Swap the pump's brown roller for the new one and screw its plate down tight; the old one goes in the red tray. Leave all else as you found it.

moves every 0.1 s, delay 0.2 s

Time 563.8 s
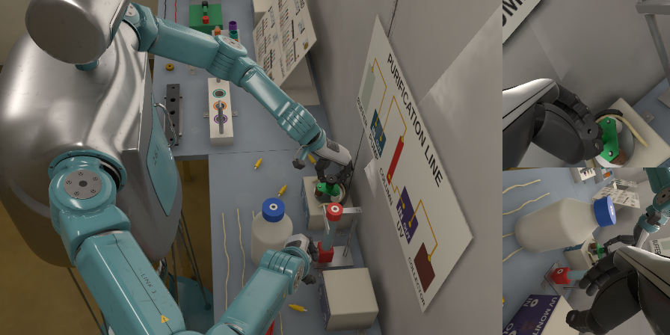C551 R534744381547588500499500600035t515522624i521572625m504571625e479671301 L553752450499600499402499482023t514472624i521434625m504435625e483701507

L500500500501442500500e510495439
L500501500501447500500t504486496i499509498e513484445
L499500500501467500500
L499500500501487500500
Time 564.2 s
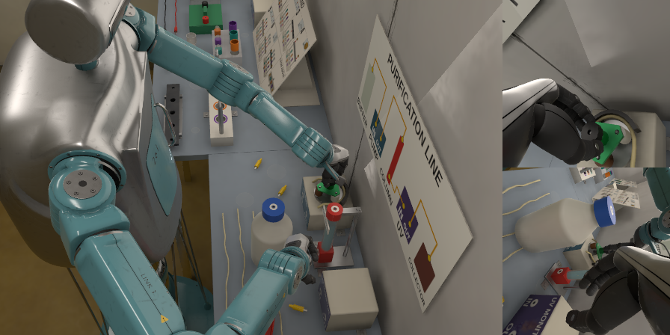C551 R534743381547588500499500600035t515522624i521572625m504571625e479671301 L553752450500600499446499416023t514473624i521435625m504436625e487703485

hold
hold
hold
Lt501494499i500505499m500502500
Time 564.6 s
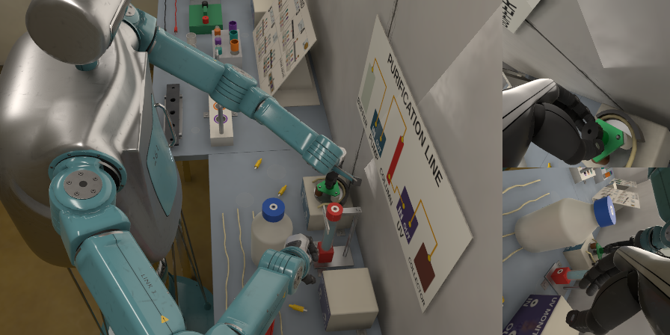C551 R534743381547588500499500600035t515522624i521572625m504571625e479671301 L553752451500600500463500407023t515473624i521434626m504436625e490699476

L500500500500505500500t500501500i500500499m500499500e503496507
L501500500500524500500i500499500e502498530
L500501500500544501500t500502500i500498500m500498500
L498501500500555501500t500502500i500498500m500498500
L498500500500557500500t500503500i500496500m500496500
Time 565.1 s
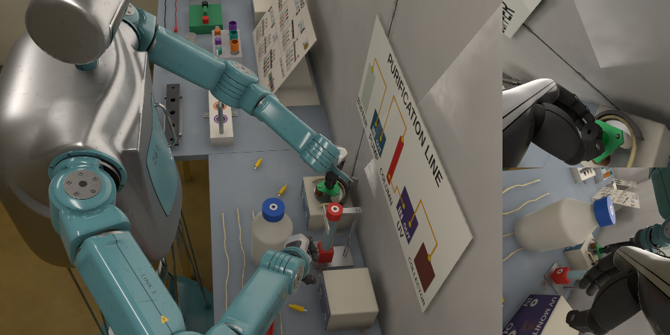C551 R534743381547588500499500600035t515522624i521572625m504571625e479671301 L553752450500600500451500413025t515474624i521433625m504434625e490699481

L499500500499558500500t500504500i500495500m500495500
L499500500499558501500t500503500i500497500
L500499501500558500500t500501500
L500499501499557500500e498478531
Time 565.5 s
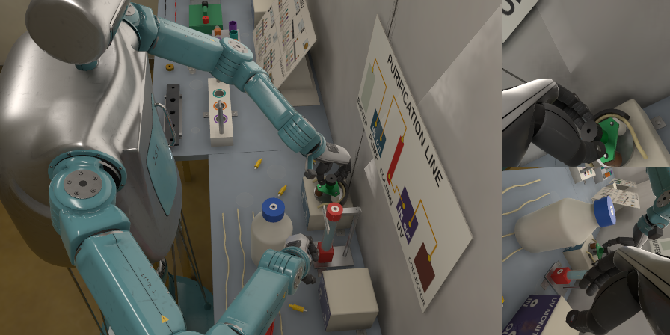C551 R534743381547588500499500600035t515522624i521572625m504571625e479671301 L552752450500600501406500465030t515476624i521430626m504431625e486699504

L500499501499550500500
L502498501499543500500
L502499501499539500500
L502499501499538500500
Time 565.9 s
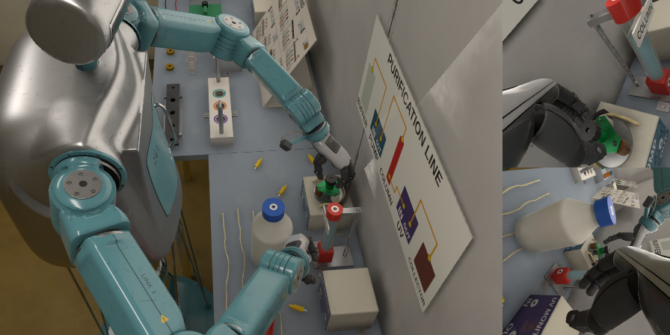C551 R534744381547588500499500600035t515522624i521572625m504571625e479671301 L552753451499600501414499551035t515478624i521428626m504428625e485691517

L501500500500538500500
L500499499500536500500
L499499499499524500500
hold
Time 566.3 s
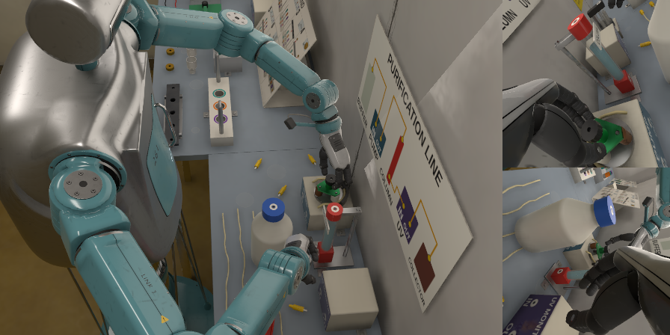C551 R534743381547588500499500600035t515522624i521572625m504571625e479671301 L552752451500600501448499585035t515478624i521428626m504428625e488688514

hold
hold
hold
Lt500495500i500506500m501505500
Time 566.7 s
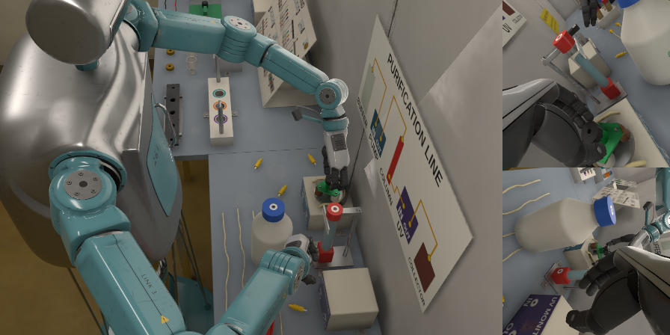C551 R534743381547588500499500600035t515522624i521572625m504571625e479671301 L552752451500600500473500596035t515478624i521428626m504428625e489689510

hold
L500500500500499500500t500495500i500506500m500505500
Lt500496500m500505500
L500501500500499500500t500501500i500501500m500505500
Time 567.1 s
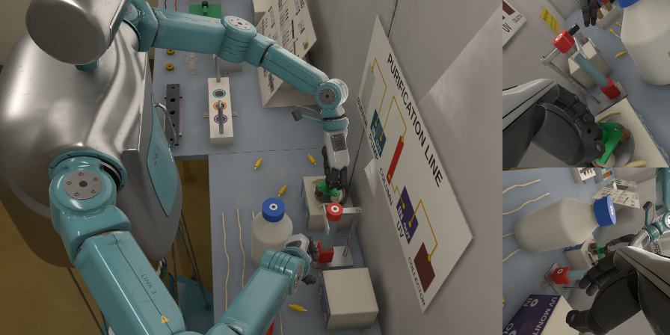C551 R534743381547588500499500600035t515522624i521572625m504571625e479671301 L552752451500600500473500596027t515474624i521433626m504432625e489689510

L500501501500496500500t500499500i500503500m500501500
L500501501501484500500t500493498i500506498m500501499
L500501501501471500500t501486497i500510497m500503498
L500500501500463500500t502484496i500511497m500505498
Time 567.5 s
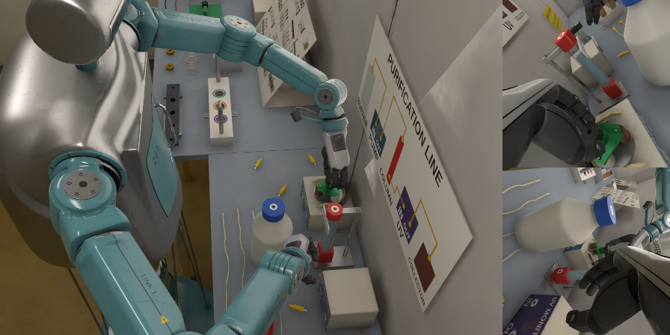C551 R534744381547588500499500600035t515522624i521572625m504571625e479671301 L552752451500600500468500595026t515475624i521434626m504434626e489689511

L500500501499462500500i499511497m500505498
L500500500500462500500i499512497m500506498
L500500500500460500500
L501500500500453499500
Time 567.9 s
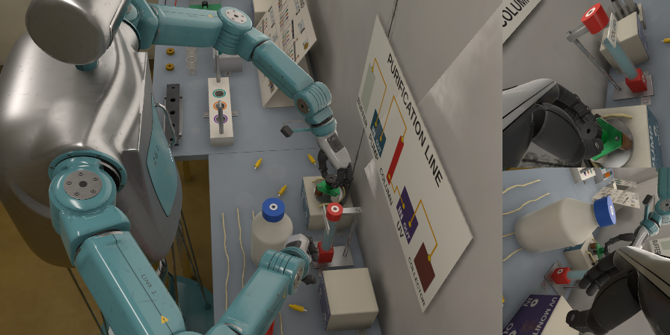C551 R534744381547588500499500600035t515522624i521572625m504571625e479671301 L552752451499600500426499567022t515471624i522434626m504434625e486688517

L501500500500447499500
L501500500500443499500
L501500500500442500500
L501500500500442500500
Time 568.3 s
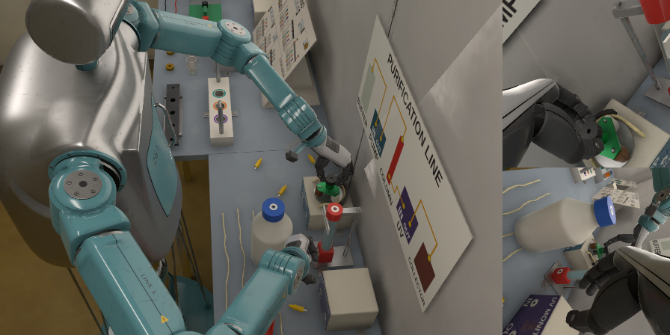C551 R534743381547588500499500600035t515522624i521572625m504571625e479671301 L552752450499600500400499505022t515472624i522435626m504435625e486694513

L501500501501442500500e510505444
L501500501501442500500
L500500500501446500500e508491442
L499500500501466500500
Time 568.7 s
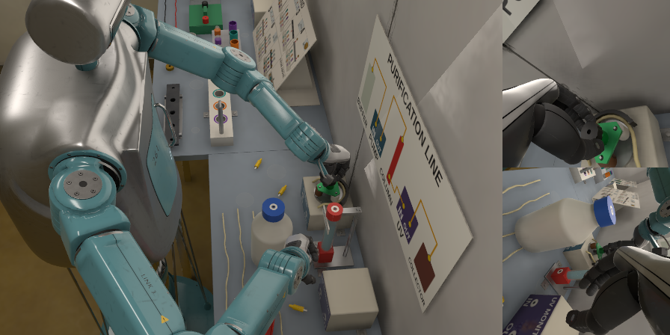C551 R534743381547588500499500600035t515522624i521572625m504571625e479671301 L553752450500600499422499437022t515473624i522436626m504436625e489700493

hold
L499500500500498500500
hold
hold
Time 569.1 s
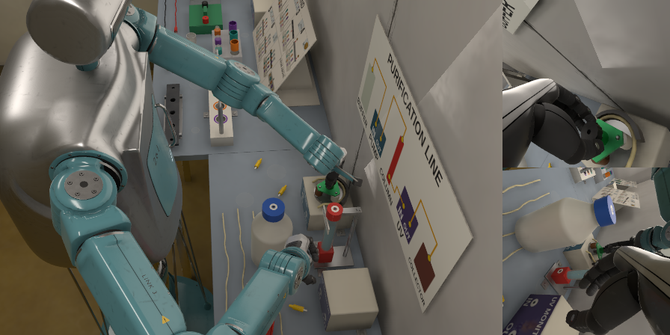C551 R534744381547588500499500600035t515522624i521572625m504571625e479671301 L553752450500600500463500407022t515473624i522436626m504436625e491697477

L500500500500501500500t501492498i499505498m500502499
L500500500500505500500t500501500i500501500m500501500e503495508
L500500500500524500500i500499500m500499500e502497531
L500500500500545500500t500502500i500499500m500498500
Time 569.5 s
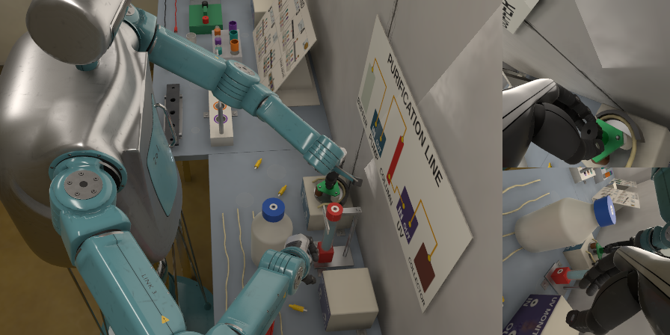C551 R534744381547588500499500600035t515522624i521572625m504571625e479671301 L553752450500600500464500407022t515473624i522436626m504435625e491697477

L499501500499556500500t500502500i500498500m500498500
L498501500500557501500t500502500i500497500m500497500
L499500500500558501500t500505500i500494500m500495500
L500499500499558500500t500503500
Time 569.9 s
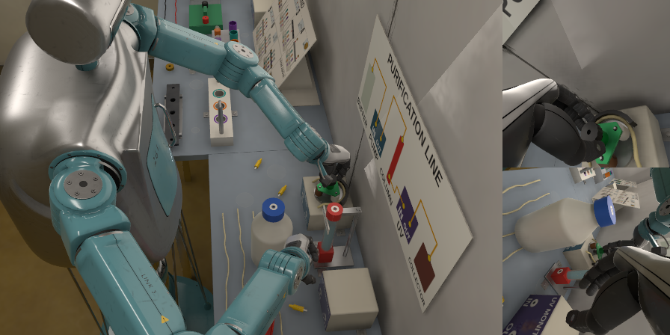C551 R534744381547588500499500600035t515522624i521572625m504571625e479671301 L553752450500600500421500438027t515475624i522433626m504433625e490697494

L500499501499557500500i499497500e492482540
L500500501499555500500
L501499501499548500500
L501499501499541500500
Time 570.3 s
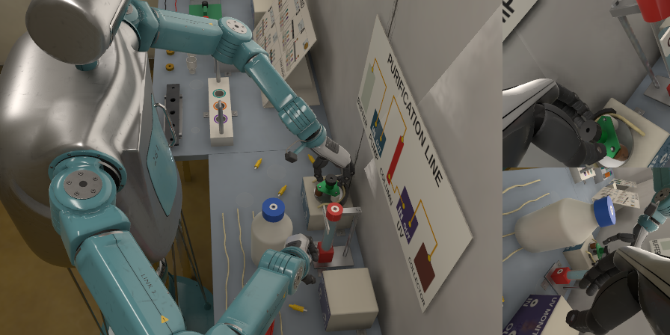C551 R534743381547588500499500600035t515522624i521572625m504571625e479671301 L552752450499600501403499526035t515479624i521428626m504429625e486692513

L502499501499536500500
L502499501499535500500
L502499500500536500500
L501499500500536500500
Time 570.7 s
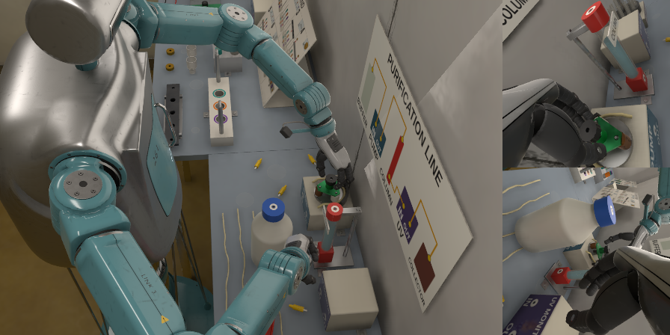C551 R534743381547588500499500600035t515522624i521572625m504571625e479671301 L552753451499600501434499575036t515479624i521428626m504428625e487686518

L499500499499529500500
L499499499499515499500
hold
hold
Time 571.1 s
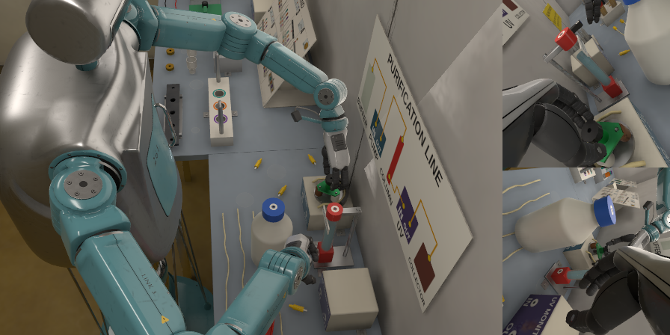C551 R534744381547588500499500600035t515522624i521572625m504571625e479671301 L552752451500600500472500596036t515479624i521428626m504428625e490687511

hold
Lt500496500i500505499m501503500
Lt500494500i500507499m501505500
L500500500500499501500
Lt500495500i500504500m500505500
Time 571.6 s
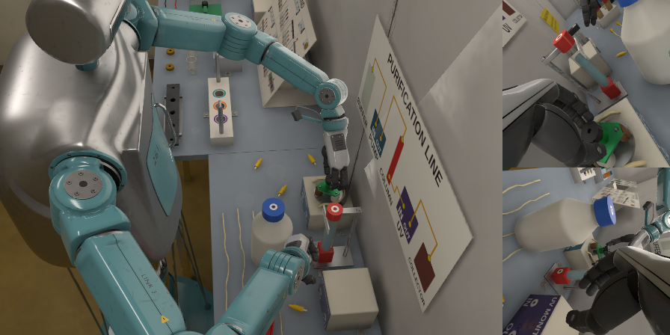C551 R534744381547588500499500600035t515522624i521572625m504571625e479671301 L552752451500600500473500596035t515478624i521429626m504429625e490687511

L500500500500499500500t500501500i500499500m500505500
L500500500500497500500t500501500m500505500
L500501501501484500500t500494498i500503499m500501499
L500501501501471500500t501487497i500508498m500502498e496490518
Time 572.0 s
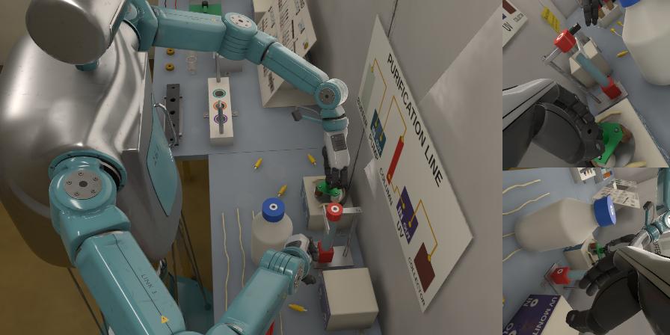C551 R534744381547588500499500600035t515522624i521572625m504571625e479671301 L552752451500600500471500596026t515475625i521432625m504435626e490687511

L499501500500465500500t501483495i500511497m500505497
L499500500499464500500t502485497e495496512
L500500499499464500500m500506498
L500500499499464500500t503487497
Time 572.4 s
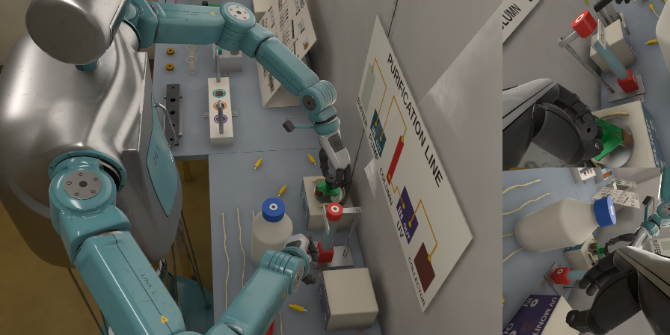C551 R534743381547588500499500600035t515522624i521572625m504571625e479671301 L552752451500600501437499577023t514471624i522433625m504434625e488684516

L500500499500458500500
L501500499500449500500
L501500499500443499500
L501500500500442499500e508517461
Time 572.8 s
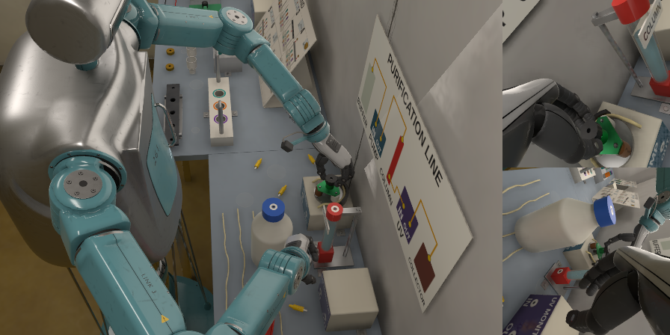C551 R534743381547588500499500600035t515522624i521572625m504571625e479671301 L552752451499600501408499540022t514471624i522434625m504434625e487688517

L502500500500442500500
L502500500500442500500
L501500500501441500500t504485496m500504499e509504441
L501500500501442500500
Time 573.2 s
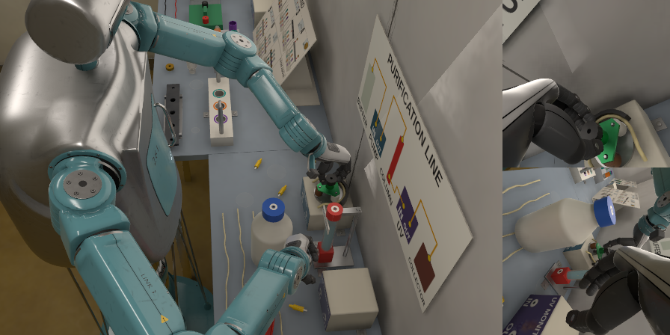C551 R534743381547588500499500600035t515522624i521572625m504571625e479671301 L553752450500600499408499461022t514472624i522435625m504435625e489695502

L500500500501458501500e505492454
L500500500501481501500
hold
hold
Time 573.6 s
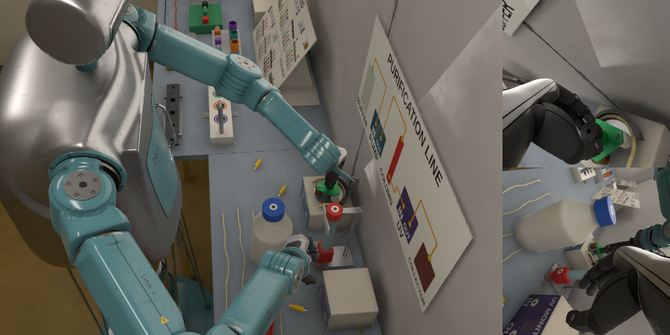C551 R534743381547588500499500600035t515522624i521572625m504571625e479671301 L553752450500600500462500408022t514472624i522435625m504435625e492695480

L500500500500500500500t505488497i499506499m501503499
Lt504490498
hold
Lt502493498i499505499m500502499
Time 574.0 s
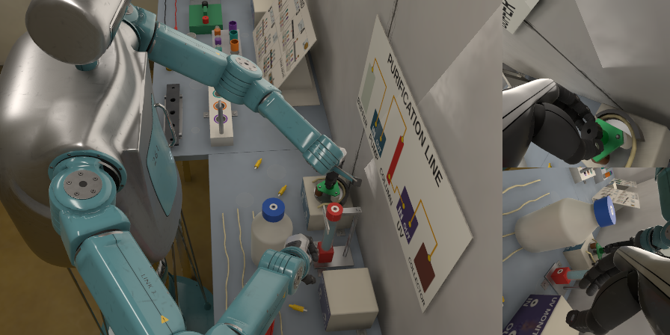C551 R534743381547588500499500600035t515522624i521572625m504571625e479671301 L553752450500600500463500407023t515472624i521434625m504435625e493694478

Lt500498500i500501500m500501500
L501500500500507500500t499500500i500499500m500499500e503495510
L501500500500528500500t500501500i500498500m500498500
L500501500500547500500t500501500i500498500m500498500e499496552
L498501500500556500500t500502500i500497500m500498500
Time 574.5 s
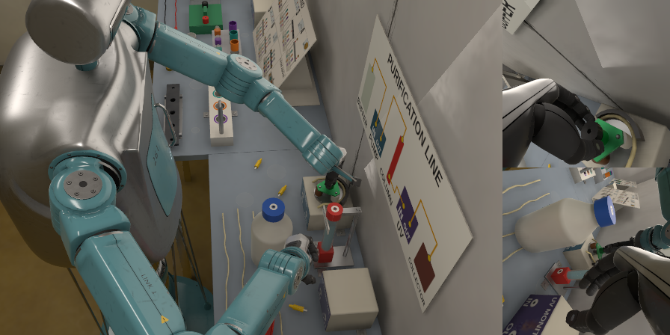C551 R534743381547588500499500600035t515522624i521572625m504571625e479671301 L553752450500600500462500407024t514473624i521434625m504435626e493694480

L498500501500558501500t500504500i500496500m500495500
L498500500500559501500t500504500i500497500
L499500500499558500500
L499500500499557500500t501501500
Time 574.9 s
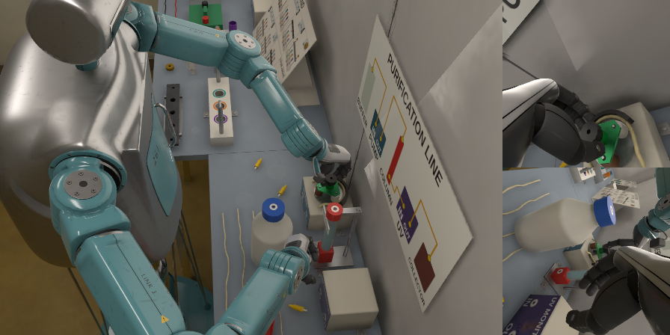C551 R534743381547588500499500600035t515522624i521572625m504571625e479671301 L553752450500600501409500459030t514476625i521430625m504431626e491692501

L499500501499554501500e496480525
L500499501499546500500
L501499501499539500500
L501500501500535500500
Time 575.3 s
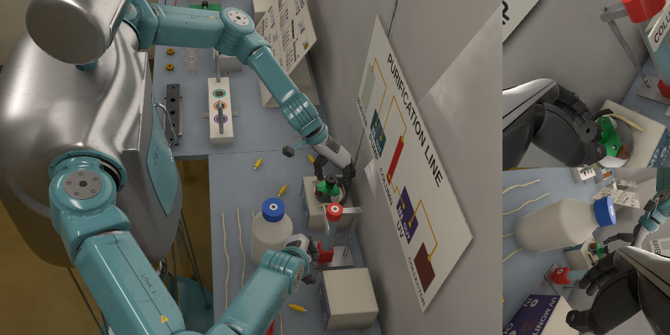C551 R534743381547588500499500600035t515522624i521572625m504571625e479671301 L552752450499600501407499538035t515479625i521429625m504428626e488686516

L501499500500534500500
L501500500500533500500
L500500500499534500500
L499500500499530500500
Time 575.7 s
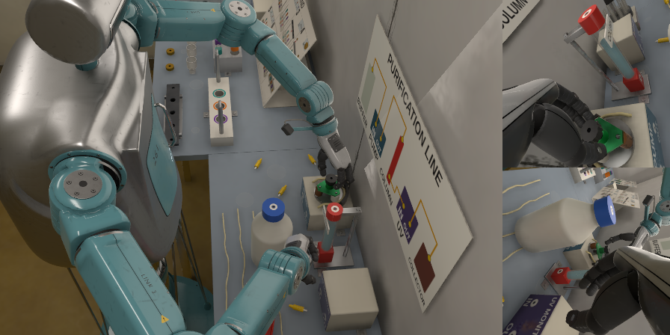C551 R534744381547588500499500600035t515522624i521572625m504571625e479671301 L552752451499600501439499579036t515479625i521429625m504428626e489681516

L499500499499517500500
hold
hold
Lt500497500i500502500m500502500
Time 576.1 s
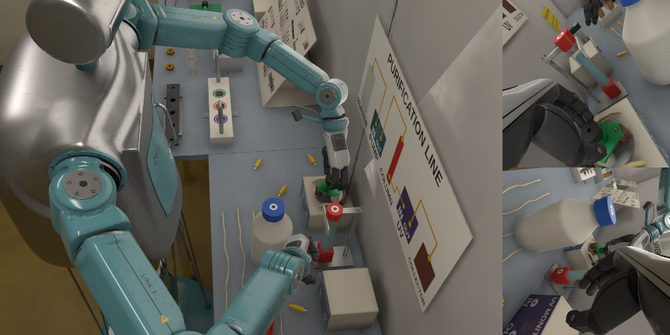C551 R534744381547588500499500600035t515522624i521572625m504571625e479671301 L552752451500600500473500596036t515479625i521429625m504428626e491685511

L500500500t500494500i500505500m500505500
L500499500500499499500i500505500m500505500
Lt500495500i500505500m500505500
L500500501500499500500t500498500i500505500m500506500
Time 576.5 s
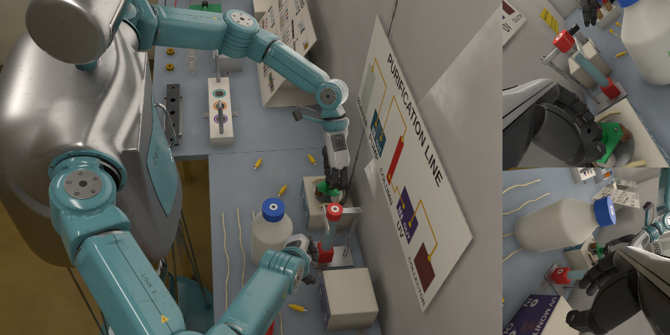C551 R534743381547588500499500600035t515522624i521572625m504571625e479671301 L552752451500600500473500596029t515475625i521431625m504431626e491685511

L500500500500497500500t500500499i500501500
L500500500501485500500t500497499i500503499m500501499
L500500501501473500500t501490497i500506498m500501498
L499500501500467500500t501484496i499510497m500503498
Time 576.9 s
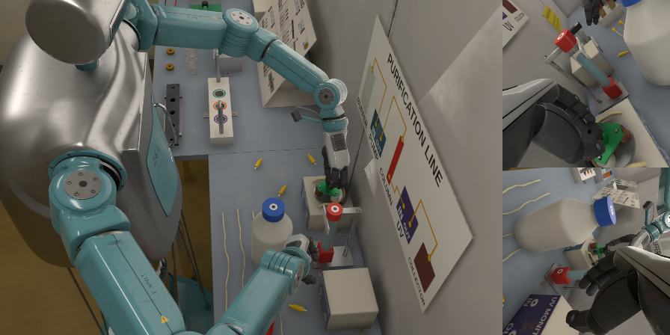C551 R534743381547588500499500600035t515522624i521572625m504571625e479671301 L552752450500600500471500596025t515474625i521433626m504435626e490685511

L499500500499466500500t502483496i499512497m500505498e496495512
L500500500499466500500t502485496m500506498
L500500500499466500500
L500500499500463500500
